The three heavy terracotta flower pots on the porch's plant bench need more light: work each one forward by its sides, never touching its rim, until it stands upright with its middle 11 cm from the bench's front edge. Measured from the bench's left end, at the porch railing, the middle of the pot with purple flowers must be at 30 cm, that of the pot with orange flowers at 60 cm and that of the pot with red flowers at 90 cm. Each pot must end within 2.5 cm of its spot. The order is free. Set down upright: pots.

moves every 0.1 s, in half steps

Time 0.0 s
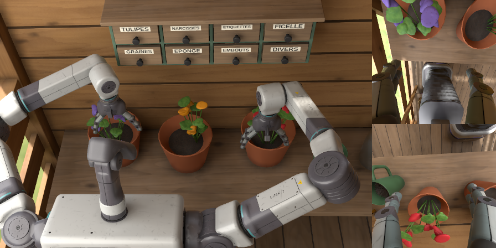C551 R549837497500600500400500503126t500425646i512574647m488574647e577757409 L425822507500600500600500497126t500575645i512426647m488426647e338776473

R497496497 L497498497
R503496497500502503500t500503501i500498501m500498501 L497492489
R513496495499506504500t500506503i500495502m500495502 L498486476500502500500
R522496494497512509500t500502500i500499500m500499500 L501478460
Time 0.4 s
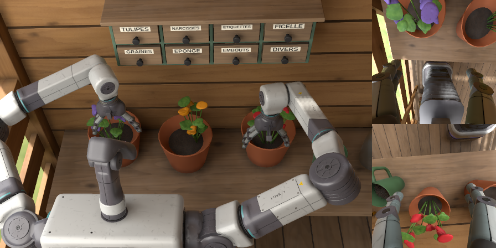C551 R551837497497600499400497506125t500429647i512571648m488571648e578758409 L425820504500600500600500496126t500575645i512426647m488426647e337776472

R529496492498518511500t500509503i500493502m500493502 L505474450500504500500
R531498493498522514500t500499498i500501499m500501499 L512476449501506499500
R528498493498524517500t500501498i500498499m500498499 L518482454501506499500
R522498494496526519500 L523490461500506500500
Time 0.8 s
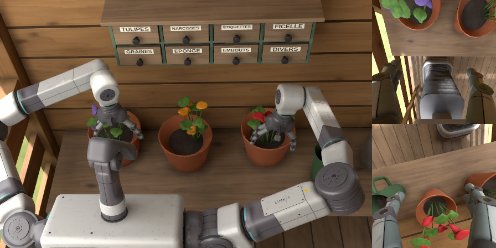C551 R556837496487599499403488520121t500431647i512569648m488569648e581763405 L427817495500600501600500493126t500575645i512426647m488426647e337774472

R517498494495524517500t500502499i500498499m500498499 L527496471
R511500497495524517500t500504499i500497499m500497499 L533502476500504500500
R508500497495524517500t500504500i500496500m500496500 L536506482500506500500
R507498496496524519500t500503500i500496500m500496500 L536508485499506499500
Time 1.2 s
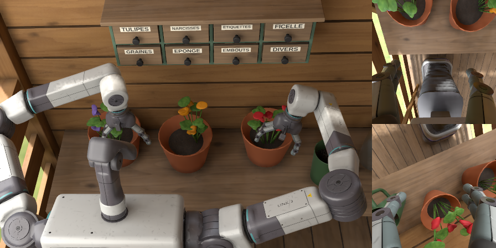C551 R559838496473596499411476539113t500435645i512565647m488565647e583768403 L435817490500600500599500489126t500575645i512426647m488426647e343773474

R507498496498526517500t500503500i500495500m500495500 L538508486500506497500
R507498496496524516500 L535508483501506499500e533498512
R507498496496522516500t500503500i500496500m500496500 L532504480e533492509
R508500494498520514500t500503500i500496500m500496500 L525502482500504500500
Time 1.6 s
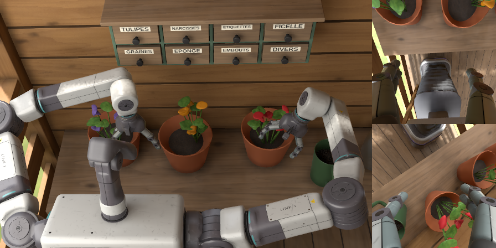C551 R561838496461592502423467554104t500439645i512560647m488560647e585773401 L443819487500600501599500485126t500575645i512426647m488426647e349772476

R505498494498516511500t500503500i500496500m500496500 L519500485
R503498494t500503500 L510498490
R498496496499504501500t500503500i500498500m500498500
Rt500505501i500495501m500495501
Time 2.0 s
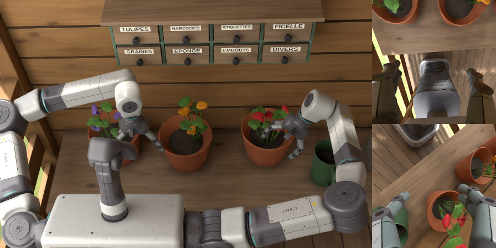C551 R562839496458591503428464559097t500442646i512556647m488556647e586776399 L445819485500600500599500484126t500575645i512426647m488426647e352772477

R498496496t500514501i500488501m500488501
Rt500501500i500499500m500499500 L497498497
Rt500496499i500504499m500504499
Rt500493499
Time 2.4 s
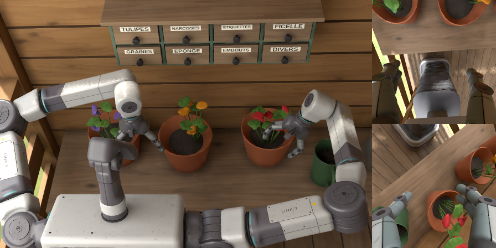C551 R562839496458591503428464559092t500445646i512553647m488553647e586776399 L445819485500600500599500484126t500575645i512426647m488426647e351772477

R498494493 L496496496
R497492492
hold
hold
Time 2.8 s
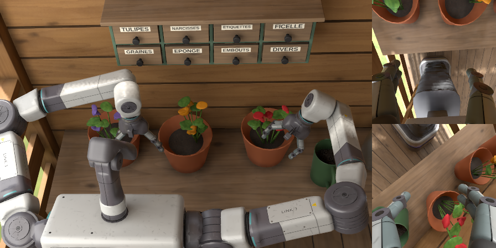C551 R562838495458591503428464559095t500443645i512556646m488556646e586775399 L445819485500600500599500484126t500575645i512426647m488426647e351772477

hold
R498500496 L499500499
R498512496e499508510 L497512500e503536514
R499532499e496516513 L497530500e507574528
R497550500e492522517 L497550503499500499500e508594535
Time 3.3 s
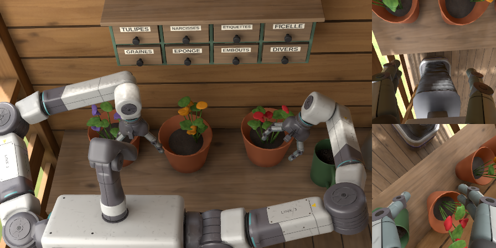C551 R562842495458591503428464559095t500443645i512556646m488556646e586777399 L445823485500600500599500484126t500575645i512426647m488426647e351779479

R499556501497498500500e491526516 L499558504e508600538
R499550499e489528515 L499552501e510594536
R497540497500500500500e489528509 L500540497500502500500e513582534
R497536494e488526508 L498536493e514578532
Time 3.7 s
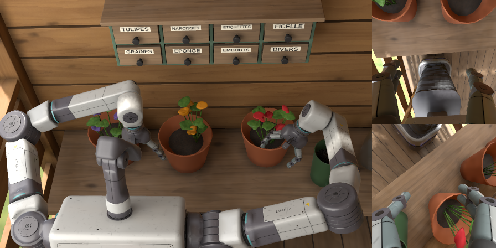C551 R562854496458591502428465560095t500443645i512556646m488556646e583782401 L445835486501600499599499484126t500575645i512426647m488426647e353798487

R497536494e488524510 L497538494e514576532
R498532496e485522510 L497534497e512572531
R498528496e481520509 L498532496e517574532
R498516496503500500500e476516505 L498518493503498500500e521566533
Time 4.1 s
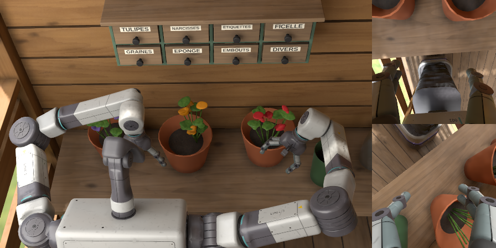C551 R562861496458591502428465560095t500443645i512556646m488556646e580786402 L444842486501600499599499483126t500575645i512426647m488426647e355813493

R498498493e479502502 L498502493e518542522
R498490493e490496505 L498492493503500500500e510516510
Re502494510
hold
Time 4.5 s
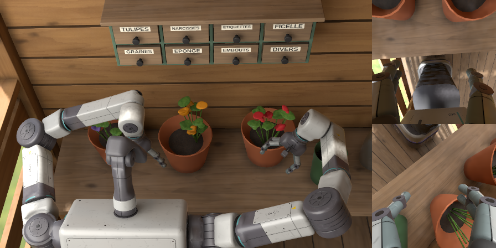C551 R562861495458591504428464559095t500443645i512556646m488556646e576785400 L445842485501600501599499484126t500575645i512426647m488426647e358818496

hold
R506496500497506500500 L497504503
R514484499494512503500
R524470498490520505500 L497498497
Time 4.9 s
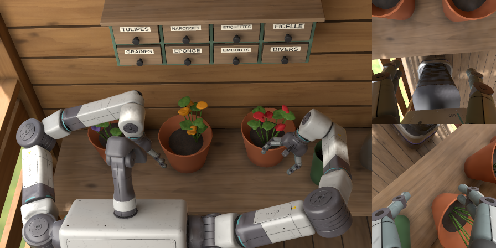C551 R563861495458591504429465561095t500443645i512556646m488556646e576785401 L445843485501600501599499484126t500575645i512426647m488426647e357818495

R533466500486528506500
R538464503485532508500
R540466507483532509500i500499500m500499500
R543468513483534509500
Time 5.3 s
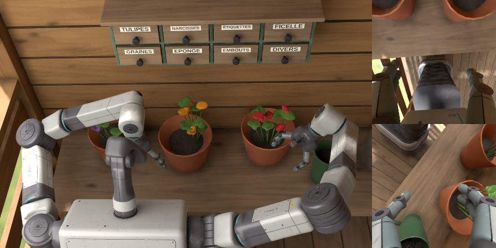C551 R570855496454589504445468577095t500443645i512556646m488556646e575782403 L444843485501600501599499484126t500575645i512426647m488426647e357818495

R543470518483536509500
R542476523483534509500
R543480527483534509500t500501500
R542488534483534509500
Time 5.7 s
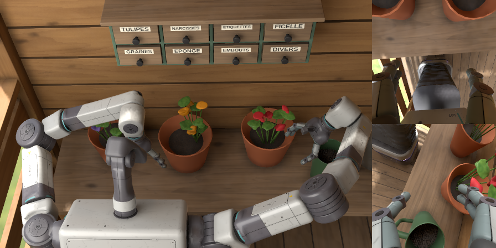C551 R580849501448585505471477593095t500443645i512555646m488555646e575782410 L445843485501600501599499484126t500575645i512426647m488426647e357818495

R543496542483534509500
R543510554485534510500
R543522565485534510500i500499500m500499500
R537538572488530510500t500501500
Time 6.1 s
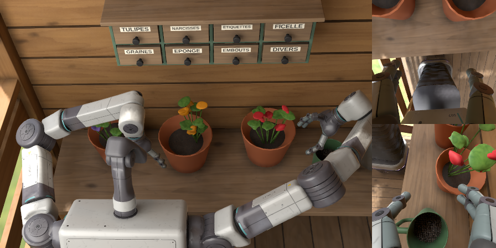C551 R588850511444582508493486599094t500444645i512555646m488555646e576787425 L444843485501600501599499484126t500575645i512426647m488426647e357818495

R528548573489524509500
R516544556493516507500
R506532538
R501514517501504501500 L497496497
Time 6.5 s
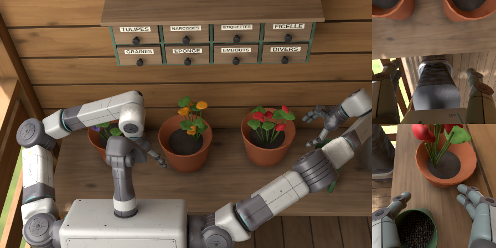C551 R594860525440579510509494599093t500445645i512554646m488554646e576796440 L445843485501600501599499484126t500575645i512426647m488426647e357818496

hold
hold
hold
hold
